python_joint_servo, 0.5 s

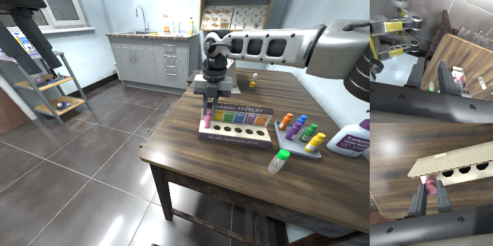R joints 109 3 -108 59 -65 85 -127, 525 1 112, 0 0 -100, -1 -100 0, 18. L joints 143 68 -100 101 -47 114 -44, 316 297 313, -3 -26 -97, 100 -2 -2, 26. Torso joints 241. Base. Camera 124 15 375, 77 14 -63, 18 -98 0
right.servo_j([1.898, 0.045, -1.889, 1.030, -1.136, 1.490, -2.213])
right.gripper.move(0.018)
left.servo_j([2.499, 1.179, -1.753, 1.758, -0.813, 1.994, -0.766])
left.gripper.move(0.026)
torso.move(0.241)
base.move(0.000, 0.000, 0.000)

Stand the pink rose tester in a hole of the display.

right.servo_j([1.878, 0.049, -1.897, 1.043, -1.150, 1.466, -2.205])
right.gripper.move(0.012)
